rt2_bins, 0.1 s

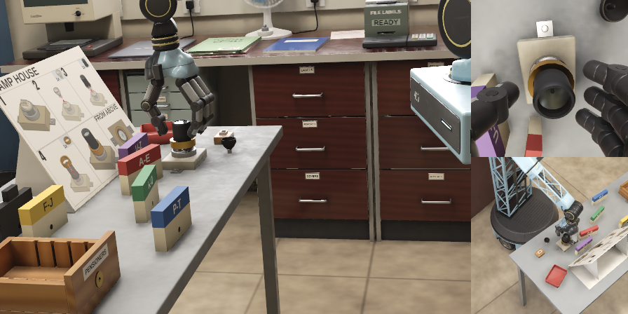R 640 -385 892, -6 1 -100, -93 37 6, 70, tips 0 -45 176, 30 43 178, 0 48 178, -30 43 178. Camera 493 1342 1337, 1 -96 -29, -100 1 -8

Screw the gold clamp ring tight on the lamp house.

0 128 128 127 128 128 128 136 128 128 128 128 128 128 128 128 128 128 128 128
